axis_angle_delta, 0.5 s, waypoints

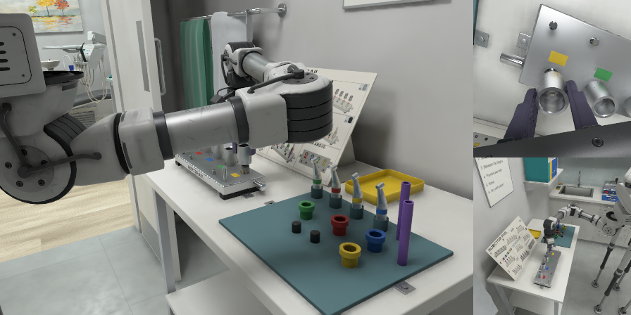R 705 158 91, -1 0 -100, -42 91 0, 34. Base. Camera 155 -544 370, 57 76 -32, 79 -61 -5

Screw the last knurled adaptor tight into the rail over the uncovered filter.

position: 0.0 -0.1 -1.9; rotation: 0.25 -0.04 -0.97 0.1; gripper: 2.4
base: 0.0 0.0 0.0
